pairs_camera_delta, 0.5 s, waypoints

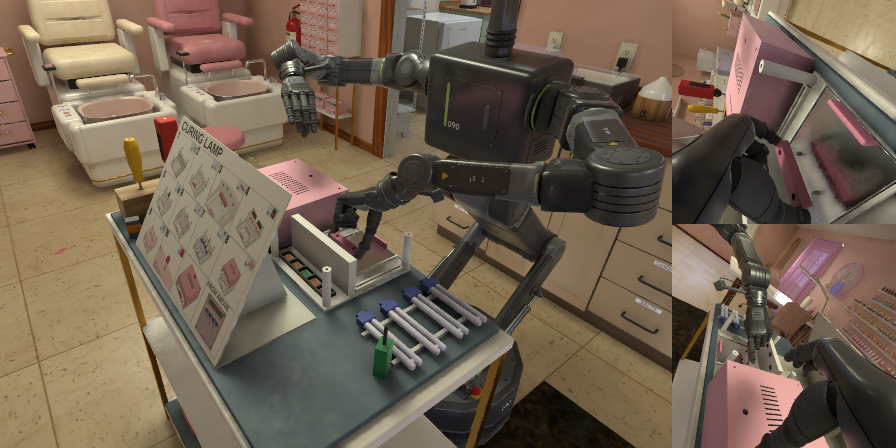R -69 -225 1072, 8 99 13, 21 11 -97, 96, tips 15 -12 123, 21 106 124, 4 106 125, -13 107 122, -28 104 102. L 20 37 919, -43 88 20, 59 44 -68, 54, tips 14 0 124, 15 -93 126, 6 -45 62, -10 -43 56, -22 -42 51. Base. Camera 577, 2 -85 -53

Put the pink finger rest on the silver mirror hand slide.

R: position x=+0 y=+0 z=+0 thumb thumb_x=+0 thumb_y=+0 thumb_z=+0 index index_x=+0 index_y=+0 index_z=+0 ring ring_x=+0 ring_y=+0 ring_z=+0 little little_x=+0 little_y=+0 little_z=+0 | L: position x=-3 y=+21 z=+11 rotation rx=+0.1 ry=-1.3 rz=+1.0 grip=-15 thumb thumb_x=+0 thumb_y=-18 thumb_z=+0 index index_x=+1 index_y=+17 index_z=+1 middle middle_x=+0 middle_y=+0 middle_z=+0 ring ring_x=+0 ring_y=+0 ring_z=+0 little little_x=+0 little_y=+0 little_z=+0 | base forward=+0 left=+0 turn_left=+0.0
